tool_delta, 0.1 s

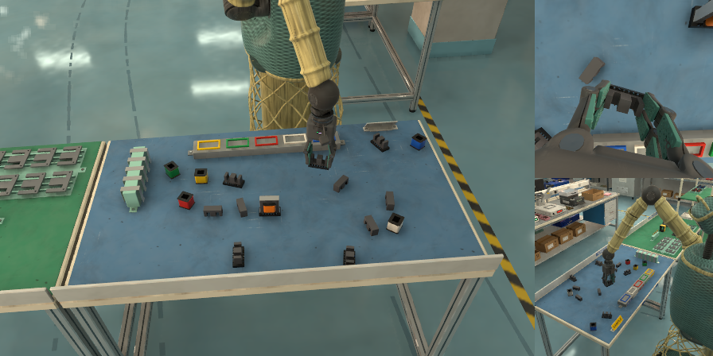R 128 934 1042, 0 100 -1, -96 0 27, 54. Base. Camera 1027, -3 70 71, 100 4 0

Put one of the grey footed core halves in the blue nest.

R446506496500499486490 B500500500
